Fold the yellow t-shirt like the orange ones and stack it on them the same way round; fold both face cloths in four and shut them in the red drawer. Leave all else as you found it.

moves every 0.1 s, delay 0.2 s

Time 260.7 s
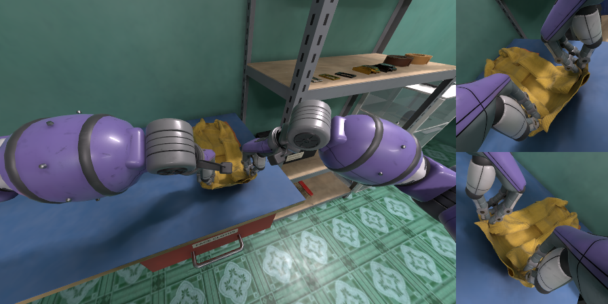C542 R519588324502600495438505578000t515546621i522555625m504554624r487550622e602560284 L488588316502600495489495401000t516454621i522443626m503446625r487450622e411537272 E486541

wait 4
R500496501 L499496501
R500492503499500500500 L499492503499500500500
R499487506498500499500 L498487506498500499500
R498484509497500499500 L498484508497500499500
R498481511496500499500 L496480510497500499500
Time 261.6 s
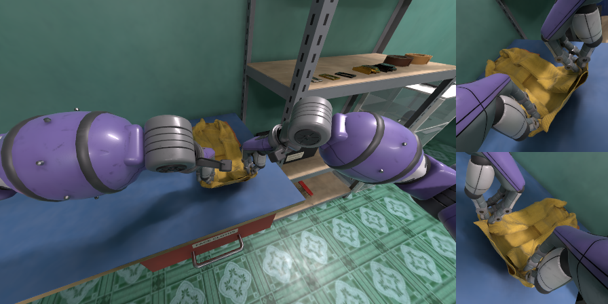C542 R519585326502600494438506578000t515546621i522555625m504554624r487550622e601559285 L487585317502600494488494401000t516453621i522443626m502446624r487450622e411536273 E486541

R498479513496500499500 L496478511496500499500e501485501
R497478514497500499500 L496478513496500499500e501486501
R496478515497500499500 L496478514496500498500e504486502
R496478515496500498500 L496478515496500498500e504489502
R495478516496500498500 L495478516496500499500
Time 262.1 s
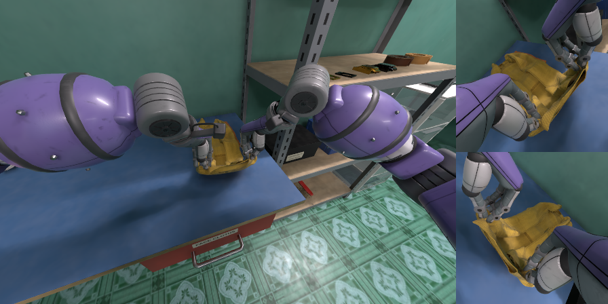C542 R518575331504599488438512578000t515546621i522555625m504554624r487550622e594555293 L486575322504599488488488401000t516453621i522443626m502446624r487450622e411529273 E486541

R495480516497500499500 L495481516497500499500
R495481517497500499500 L495481517497500499500
R494483519496500499500 L494483518497500499500
R493485520496500499500 L494485520497500499500
R494488519497500499500 L494489519497500499500
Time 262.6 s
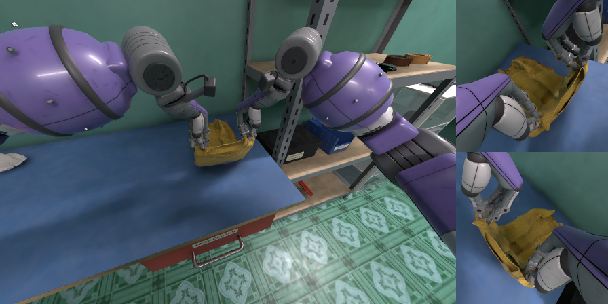C542 R516564340506598481438519576000t515546621i522555625m504554624r487550622e583549301 L483564331506598481488482402000t516453621i522443626m502446624r487450622e415525275 E486541

R495491517498500499500 L494491517497500499500
R496494513499500499500 L496493513
R497496509 L497495509499499500500
R499498505 L498498505
R500499502500500500500
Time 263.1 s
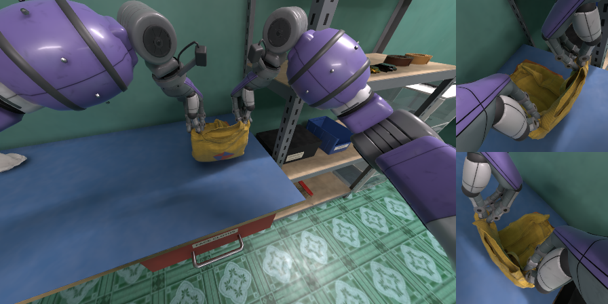C542 R513559349508597476439524575000t515546621i522555625m504554625r487550622e576545305 L480559339508597476488477404000t516453621i522443626m502446624r487450622e419523277 E486541

L500500500
Rr500499500
hold
B501500500
B502500500
B503500500
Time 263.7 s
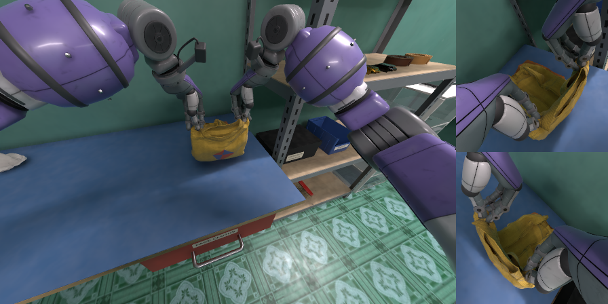C542 R513558349508597476439524575000t515546621i522555625m504554625r487549622e575544305 L480558340508597476488477403000t516453621i522443626m502446624r487450622e420523277 E486541

B504500500
B505500500
B506500500
B508500500
B509500500
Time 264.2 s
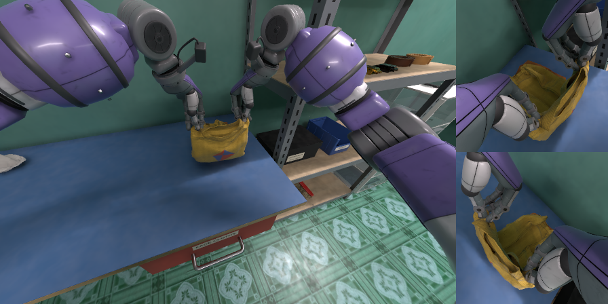C542 R513558349508597476439524575000t515546621i522555625m504554625r487549622e575544306 L480558340508597476488477403000t516453621i522443626m502446624r487450622e420523278 E486541

B509500500
B509500500
B510500500
B511501500
B511501500
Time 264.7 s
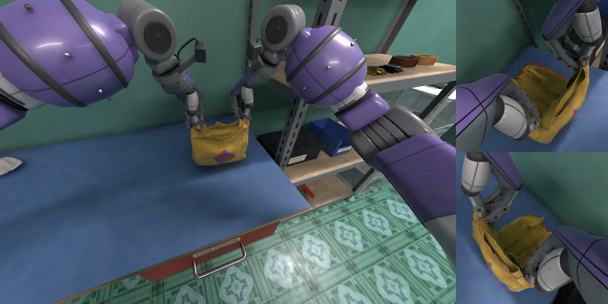C542 R513558349508597476439524575000t515546621i522555625m504554625r487549622e575544306 L480558340508597476488477403000t516453621i522443626m502446624r487450622e419523278 E486541

B511500500
B510500500
B510500500
B510500500
B509500500
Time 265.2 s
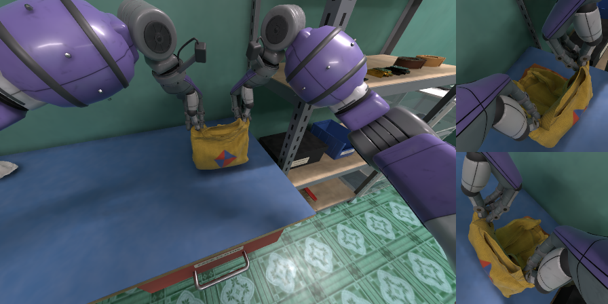C542 R513558349508597476439524575000t515546621i522555625m504554625r487549622e575544306 L480558340508597476488477403000t516453621i522443626m502446624r487450622e419523278 E486541

B508500500
B507500500
B507500500
B506500500
B504500500
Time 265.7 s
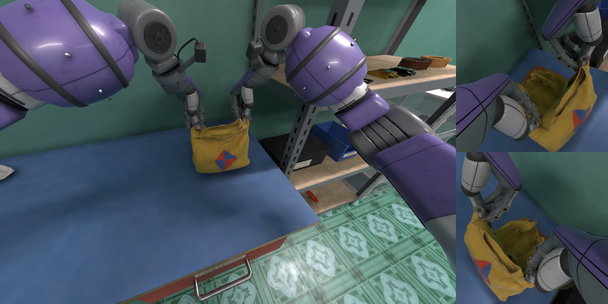C542 R513558349508597476439524575000t515546621i522555625m504554625r487549622e575544305 L480558340508597476488477403000t516453621i522443626m502446624r487450622e420523277 E486541

B503500500
hold
hold
hold
hold
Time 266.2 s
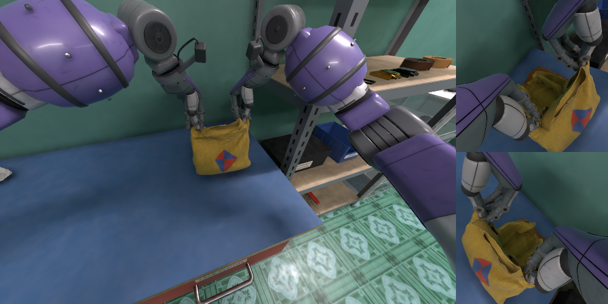C542 R513559349508597476439524575000t515546621i522555625m504554625r487549622e575544305 L480558340508597476488477403000t516453621i522443626m502446624r487450622e420523277 E486541

hold
hold
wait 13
Re497505500
Re491511501
Re487515501
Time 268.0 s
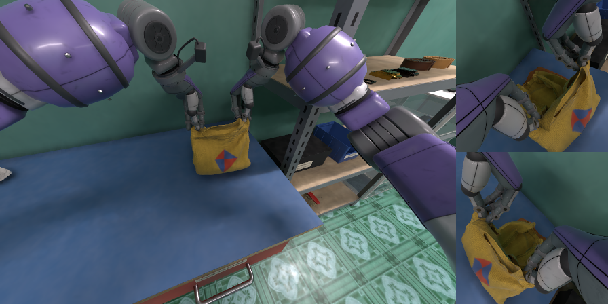C542 R513558349508597476439524575000t515546621i522555625m504554625r487549622e575545305 L480558340508597476488477403000t516453621i522443626m502446624r487450622e420523277 E486541

Re485516501
Re485514501
hold
hold
hold
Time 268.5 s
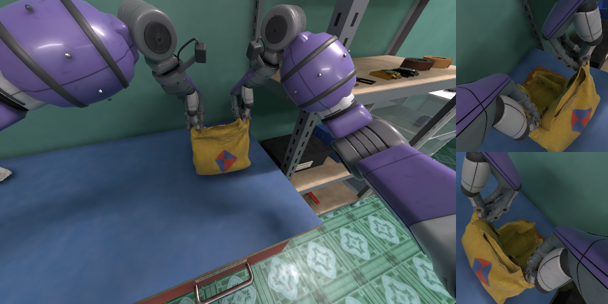C542 R513559349508597476439524575000t515546621i522555625m504554625r487549622e569552306 L480558340508597476488477403000t516453621i522443626m502446624r487450622e420523277 E486541

R499500503501502500500 L499500503501500500500
R498501506502504499500e501496501 L498501507
R496502510503507499500e503492501 L496502511502500501500
R495502514504510499500e505489501 L495503514503500502500
R495503516504510499500e502489502 L494504517504500501500
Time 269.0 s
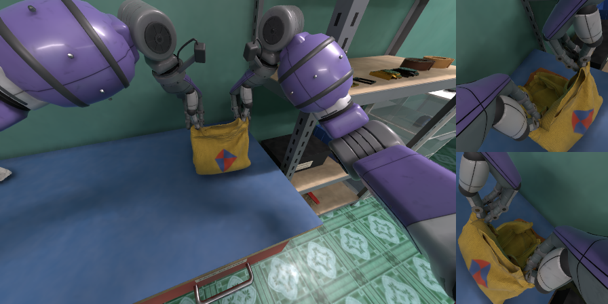C542 R512559352508597478443523579000t515546621i522555625m504554625r487549622e569550306 L479559343507597478488478403000t516453621i522443626m502446624r487450622e420523278 E486541

R494505518504509499500e497493502 L494506520504500501500
R493507521503506500500 L493507521503500501500
R493508521 L493508520
R494509519502500500500 L494509518
R494509516 L495508515501500500500
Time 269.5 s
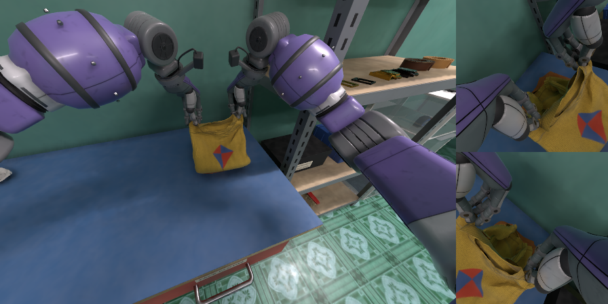C542 R508563363506598482454519587000t515546621i521555625m504554625r487549622e566547307 L476563354506598482488483402000t516453621i522443626m502446624r487450622e424525280 E486541

R496507512 L496506512
R497505508 L497505508501500500500
R498502505 L499503504
hold
R500500500
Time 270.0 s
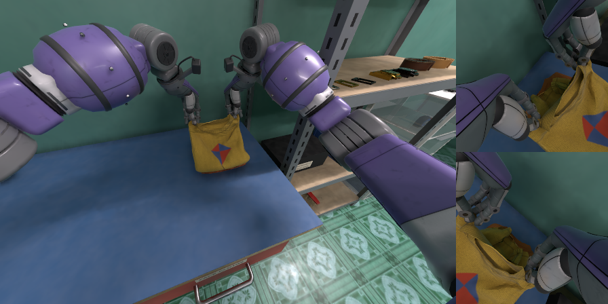C542 R507565368506598483454518587000t515546621i521555625m504554625r487549622e563547308 L474565358506598483488484402000t516453621i522443626m502446624r487450622e427527281 E486541

hold
Rt505532480
R500501501 L499500502
R499502504 L498502504
R497505507 L498505507
R496507511 L497508510
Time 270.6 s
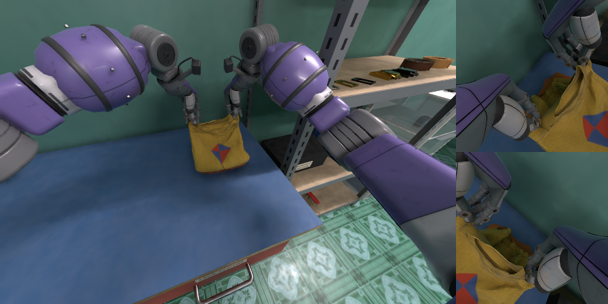C542 R506566369506598483454518587000t515546621i521555625m504554625r487549622e562547308 L474566360506598483488484402000t516453621i522443626m502446624r487450622e427527281 E486541

R496510513 L496510513
R496512515 L495512515
R494514515 L495514515
R495515515m501488494 L494515515
R496516513 L495515513
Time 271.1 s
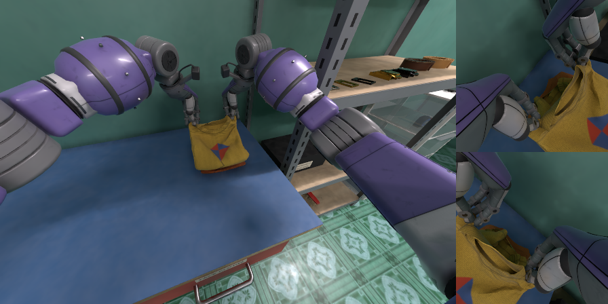C542 R504571376506598483454518587000t515546621i521555625m504554625r487549622e557546309 L472571366506598483488484402000t516453621i522443626m502446624r487450622e433530284 E486541

R497514511501501500500 L497514511
R497512508 L497513509
R498509506 L498509506
R499506503 L499505504
R499503501
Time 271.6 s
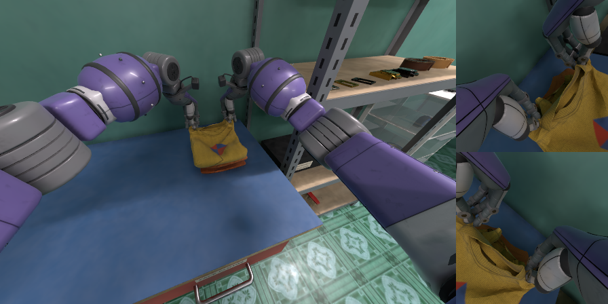C542 R503578381506598483455518587000t515546621i521555625m503554625r487549622e552547309 L470578371506598483488484402000t516453621i522443626m502446624r487450622e439533285 E486541

hold
hold
hold
R500501502 L499502501
R500503503 L499504502
R499506504 L500506504
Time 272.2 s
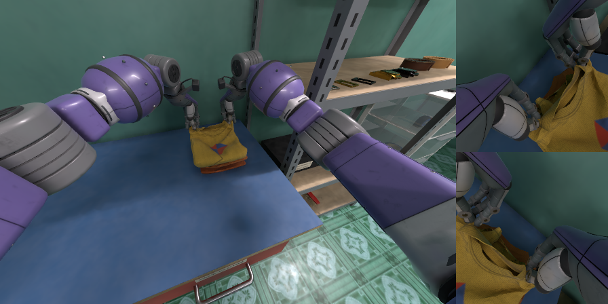C542 R502579381506598484455517587000t515546621i521555625m503554625r487549622e551547309 L470579372506598484488484402000t516453621i522443626m502446624r487450622e440533286 E486541

R500508504 L500508505
R500509504 L500509504
R499508504 L500508504
R499508503 L500508504
R500508503 L500509503
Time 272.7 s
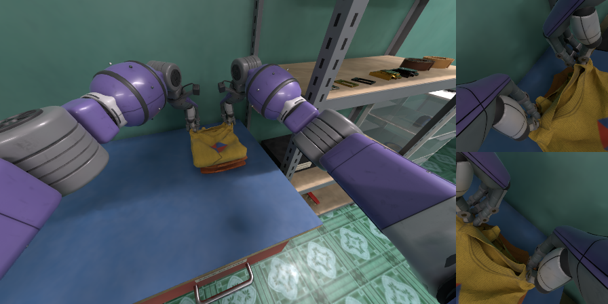C542 R502583383506598483455517587000t515546621i521555625m503554625r487549622e549547309 L469583374506598483488484402000t516453621i522443626m502446624r487450622e445535286 E486541

R500508503 L500507502
R500506502 L500505502
L499503501
hold
R500500500
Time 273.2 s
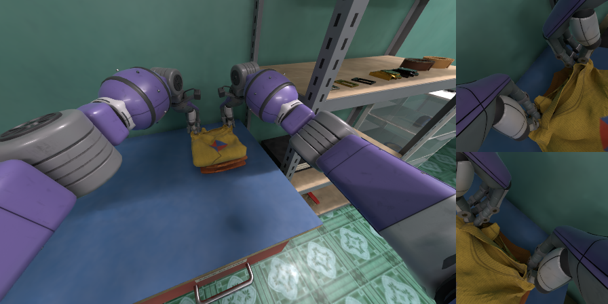C542 R502586385506598484455517587000t515546621i521555625m503554625r487549622e548548309 L469586375506598484488484402000t516453621i522443626m502446624r487450622e448536287 E486541

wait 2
Rt504526486i498479491m502491496r500501500 Lt503474486i497522490m502509496r500499500
Rt502510496i499490496m501497498r500505500 Lt501491496i498512495m502503498r500496500
R500500501501500501500t500493502i499501499m501503500r500508500 L500501501501500501500t498507502i498501499m501497500r500492500
Rt499491503i499501500m500502501 L500501501502500501500t497510503m501497501r500494500
R499501502502500501500t500484503i499505500m500507501r500508500 L500501502t498515503i498497499m500493501r500492500
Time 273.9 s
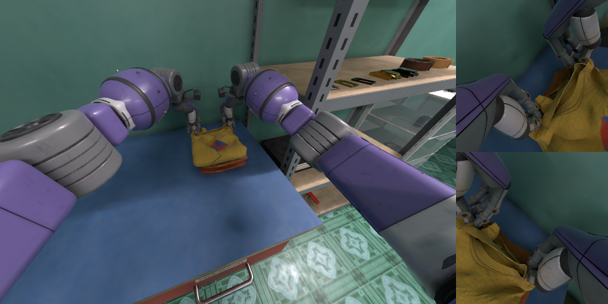C542 R502586385506599484455517587000t516546622i522556626m504555625r487552622e548548309 L469586375506599484488484402000t517454622i523442626m504446625r487448621e448536287 E486541

R498501503t500490502i500502500m500503500r500503500 L499500503502500500500t499509501i499498500m500497500r500498500
R499501503503500501500t500492500i500506500m500506500r500507500 L500500504503500501500t500508500i500493500m500494500r500494500
R499500503504500501500t499500500i500501500m500501500r500501500 L498500504504500502500t500501500i500498501m500499500r500498500
R499500505505500502500t500496500i500506500m500505500r500506500 L499500504505500502500t500505500i500494500m500494500r500493500
R498500507506500502500t500499500i500501500m500501500r500501500 L498500506506500502500t500501500i500498500m500498500r500498500
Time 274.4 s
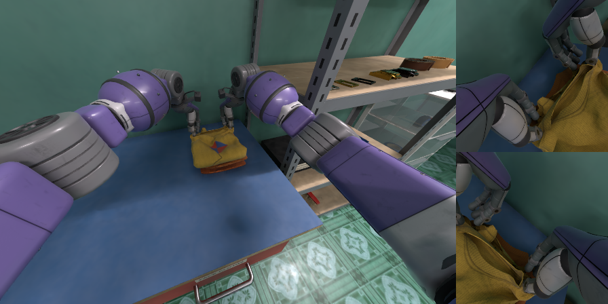C542 R501587386504599489454512588016t515531625i521562626m504562626r487562622e550550309 L469587377503599489489489401016t515469624i521438625m504438625r487438621e446537286 E486541

R497500509507500502500t500494500i500506500m500506500r500506500 L496500509507500502500t500506500i500494500m500494500r500494500
R496499511508500503500t500499500i500501500m500501500r500501500 L496499512509500502500t500501500i500499500m500499500r500499500
R495498513509500503500t500495500i500505500m500505500r500505500 L496498513509500503500t500505500i500496500m500496500r500496500
R495496513509500503500t500499500i500501500m500501500r500501500 L495496513508500503500t500501500i500499500m500499500r500499500
R496493512508500503500t500496500i500504500m500504500r500504500 L496493512508500503500t500503500i500497500m500497500r500497500
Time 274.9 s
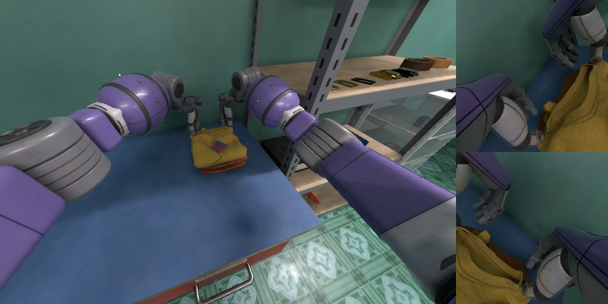C542 R500586392499600502454498589024t515527625i521566626m504567625r487567622e551552308 L467586383499600502489502401025t515473624i521433625m504433625r487432622e443538286 E486541

R497490511507500502500t500499500i500501500m500501500r500501500 L496490511507500502500i500499500
R497488507505500501500t500498500i500502500m500502500r500502500 L497489507505500502500t500502500i500498500m500498500r500498500
R498488502503500501500 L499488503503500501500e496492500
R499487499t500499500r500502500 L499487499t500501500r500499500
R499487498i500501500m500501500 L498487498
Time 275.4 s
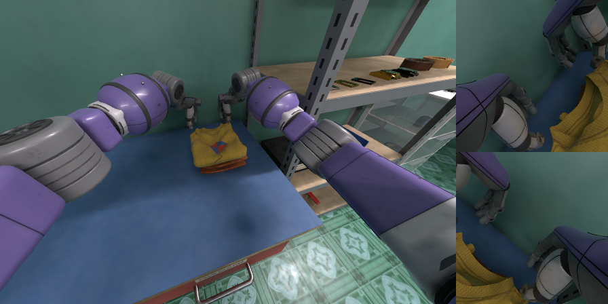C542 R498582397496599512454487588031t515524625i521570626m504570626r487570622e550552308 L465582387495599513488512401031t515476624i521430625m504430625r487429622e443536286 E486541

R498487497 L499487496
R498487495e506494501 L499486495t500501500i500499500m500499500
R499486493t500499500 L498486493
R500487492 L499487492
R500490493 L499490493
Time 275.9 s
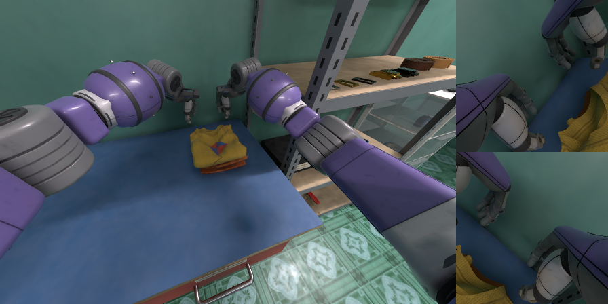C542 R497574395496599513455486588032t515523625i521571626m504571626r487572622e553549309 L464574386495599513489512401033t515477624i521429625m504429625r487429622e437532285 E486541

R500493494 L500493494
R500496496 L500496496
hold
hold
hold
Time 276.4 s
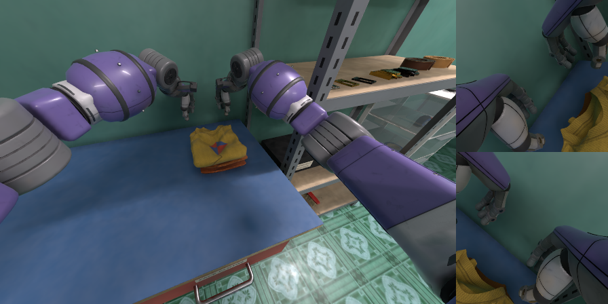C542 R497570392496599513455487588033t515523625i521571626m504571626r487572622e554548309 L464570383496599513489512401034t515477624i521429625m504429625r487429622e433531284 E486541

hold
R501500497501499501500 L501500497502500500500
R503500492503499502500 L503500492503499500500
R505500487504500502500 L505501486504498499500e479499492
R506500483505500503500 L507500482506498498500e475499490
R507501478506500504500 L508500478508498498500e473501488
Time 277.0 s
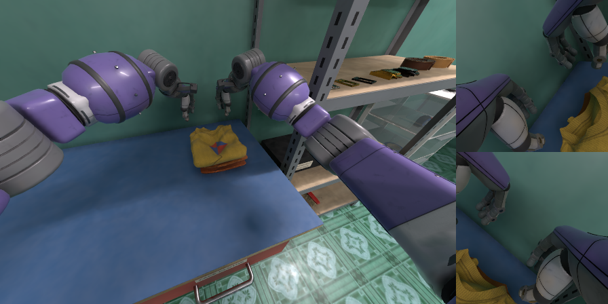C542 R498570389494598517454482587033t515523625i521571626m504571626r487572622e559552307 L465570380496598517490516402034t515477624i521429625m504429625r487429622e428531282 E486541

R508501475507499505500 L510501474509498498500
R508500475508499505500 L511501473509498498500
R508501474507499505500 L511501473509497498500
R508501474507499505500 L510501474509497498500
R509501475507499504500 L510501475508498498500e488507492
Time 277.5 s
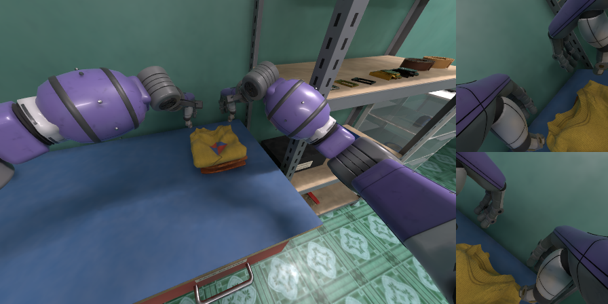C542 R501570378486595529455468584033t515523625i521571626m504571626r487572622e575562300 L470570368498595531494531405034t515477624i521429625m504429625r487429622e415534275 E486541

R507501477507499504500 L510501477507498498500e490506493
R506500480506500504500 L509500479507498498500e493507495
R505501485504500503500 L506500484505498499500
R503501490502499502500 L504501489503499499500
R501500495 L503501495502500499500
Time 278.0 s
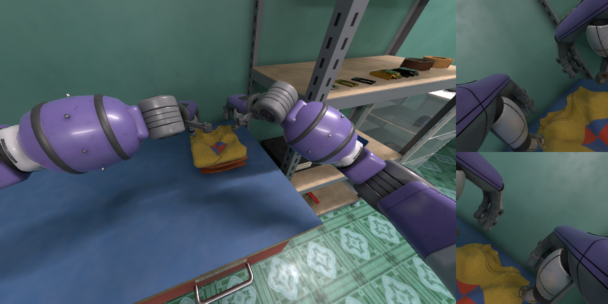C542 R505570366479589540458455578033t515523625i521571626m504571626r487572622e586568292 L475570356499589545500545411034t515477624i521429625m504429625r487429622e410537272 E486541

R500500498500500500500
R500500500
hold
hold
Lt515495500i501489501m500495501r500499500
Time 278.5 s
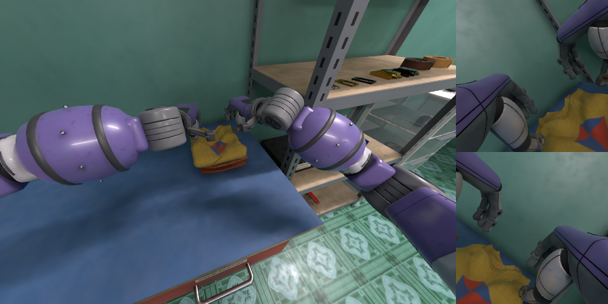C542 R505570364478588541458453578033t515523625i521571626m504571626r487572622e587568291 L476570355500588547501547412034t515477624i521429625m504429625r487429622e410539272 E486541

Lt540474492i502467496m500477504r499488502
Lt550454477i504447486m500444495r498467501
Lt535441461i505445474m500431479r496444487
Lt500441455i504463476m501448474r496444475
Lt488462471i502484486r498464477
Lt491484487i500494493m500491491
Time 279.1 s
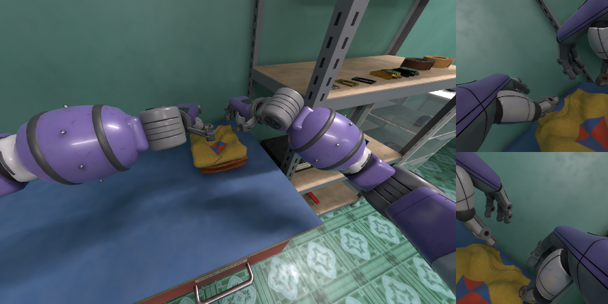C542 R505570364478588541458453578033t515523625i521571626m504571626r487572622e587568291 L476570355500588547501547412040t570414587i526363603m504356611r483372612e410538272 E486541

Lt494496499i500497497m500497497r500494495
Ri500501500 Lt496498500m500498499r500498498
Rt515507500i501510501m500505501r500501500 Lr500499499
Rt540525492i502535496m500526504r499512502
Rt550545477i504559482m500557495r498534500
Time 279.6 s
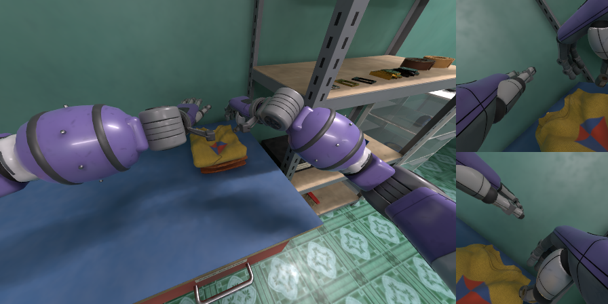C542 R505570364478588541458453578034t519524625i521574626m504572626r487572622e587568291 L476570355500588547501547412030t557396574i527356596m504346602r483356598e410538272 E486541

Rt535558462i504555474m501569479r496560484 Lt501500500m500500499
Rt501559456i503534477m501551474r497553479
Rt488538471r498530482 Lt499500500m500500499
Rt487517487i501506494m500508492r499510491 Lt497499500
Rt492505498m500503496r499505495 Lt496499501
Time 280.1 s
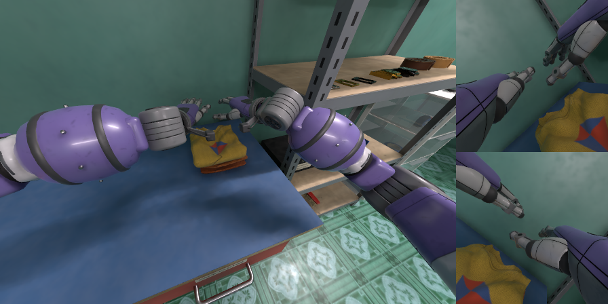C542 R505570364478588541458453578034t567594580i526639601m504648607r483636607e587568291 L476570355500588547501547412030t557397574i527356597m504347602r483355597e410538272 E486541

R500501500r499506494 Lt499500500
R500504500m500501499 L500503500
R500507500r500502497 L500507501
R500512500t501500500r500502498 L500513501t501500500
R500516499r500500499 L501517501
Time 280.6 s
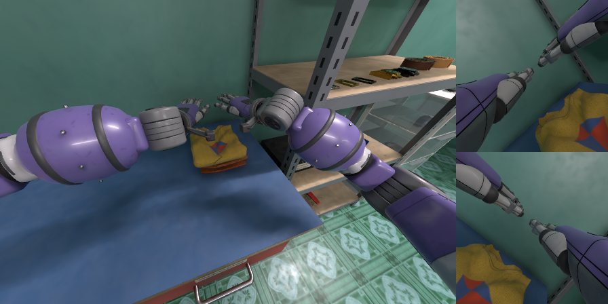C542 R505571364478588541458453578029t555604575i527644597m504654601r482645598e587569291 L476571355500588547501547412030t555396574i527356597m504347601r483355597e410539272 E486541

R499520499t501500500 L501520501500500501500m500500501
R499522499t501500500 L501522501e504509501
R499523499t499500500 L500522501e503509500
R500524499 L500523501e504513500
R500523499 L500524501e502512499
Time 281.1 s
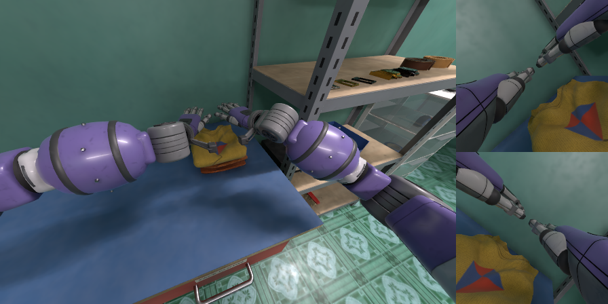C542 R505581364478588541458453578030t557603575i527644597m504654602r482645597e587574287 L476581355499588547500547412030t556396574i527356597m504346602r483355597e411545272 E486541

R500524499 L500524501
R499523499 L500522501
R499524500 L500524500
R500524500 L501523500
R500523500e500507494 L501523500
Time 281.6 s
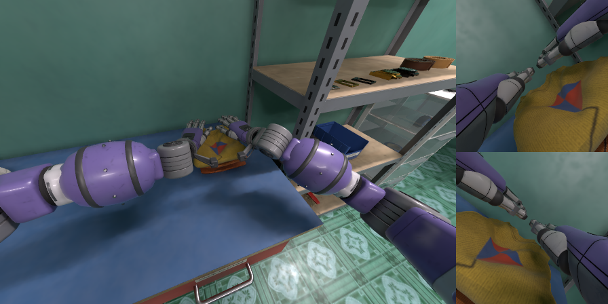C542 R505594364478588541458453578030t556604575i527644597m504654602r482645597e587579283 L476593356499588547500547412030t556396574i527356597m504347602r483355597e413552271 E486541

R500520500e500505495 L500521500
R500518500501500500500e499506495 L500518500
R500514500 L499514500
R500510500 L500510500
hold
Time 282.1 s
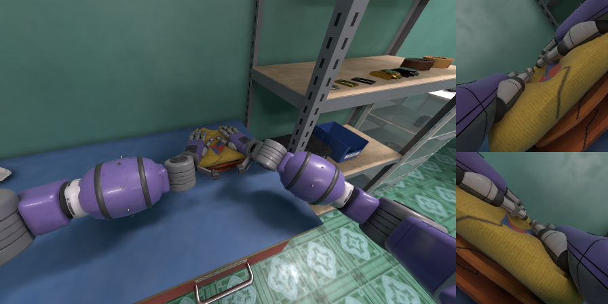C542 R505604364478588542458453577030t556604575i527644597m504654602r482645597e586582280 L476604356499588547500547412030t556396574i527356597m504347602r483355597e414558270 E486541

L500502500
hold
Rt500501500m500499501
hold
Lt501500500i500501501
R500501500t501500500i500499500
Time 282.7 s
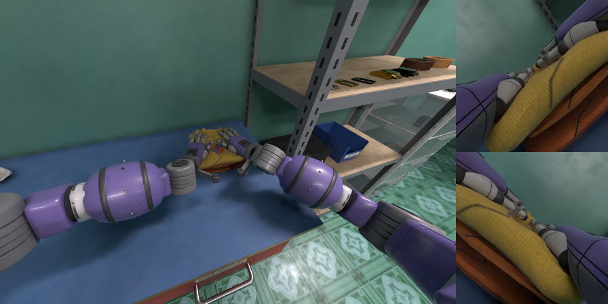C542 R505606364477588542458453577029t556604574i527644597m504654602r482645597e586583280 L476606356499588547500547412030t556396574i527356596m504347602r483355597e415559270 E486541

Rt501500500 Lt501501500
Lt497499500
Rt501500500i500499501 Lt496499500
Rt499500500 Lt495499500
Rt499500500 Lt501501500
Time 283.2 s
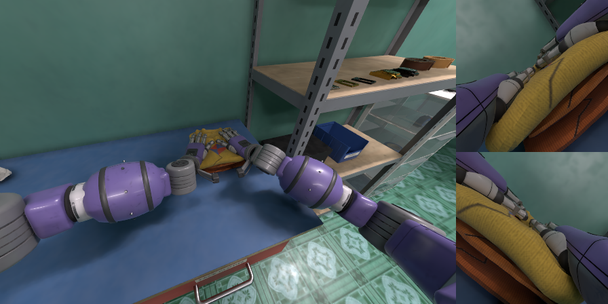C542 R505606364478588542458453577029t557604574i527643596m504653602r482645597e586583280 L476606356499588547500547412029t555396574i527357597m504347602r483355597e415559270 E486541

Rt499500500
Rt498501500i500500501 Lt502501500
Rt497501500 Lt501500500
Rt498501500
Li500500499
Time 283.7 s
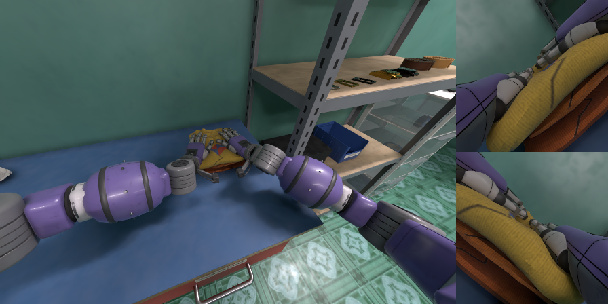C542 R505606364478588542458453577029t555604574i527644597m504653602r482645597e586583280 L476606356499588547500547412030t555396574i527357597m504347602r483355597e415559270 E486541

Lt501500500
Rt501499500
hold
Li500500501
Lt499500500
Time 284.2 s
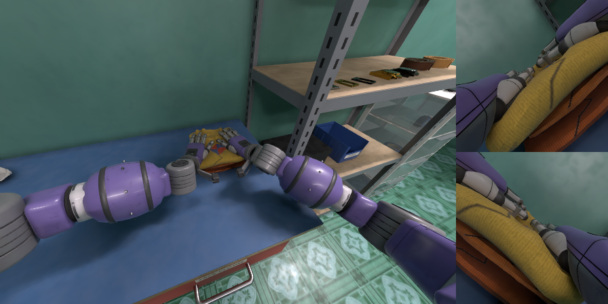C542 R505606364478588542458453577029t555604574i527643597m504653602r482645597e586583280 L476606356499588547500547412030t557396574i527357596m504347602r483355597e415559270 E486541

Rt501500501
hold
hold
hold
Rm499499501
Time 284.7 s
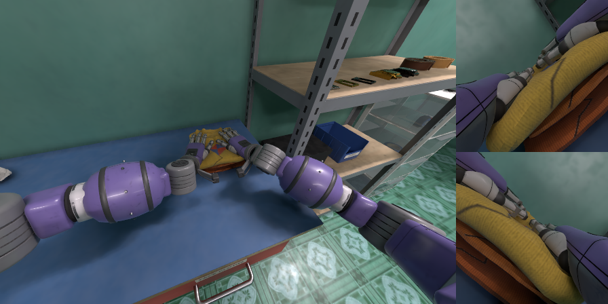C542 R505606364478588542458453577029t556604575i527643597m504653602r482645597e586583280 L476606356499588547500547412030t556396574i527356597m504347602r483355597e415559270 E486541

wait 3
R500501501t499501500 L500501500
R500502501i500499500m501500500 L500502500
R500503500t500500499 L500503500
R500504500t498501499 L500504500
R500505500t500500499 L500504500t499500500e501498501
R500505500 L500504500t498499500
R500504500t501500500 L500503501t497499500
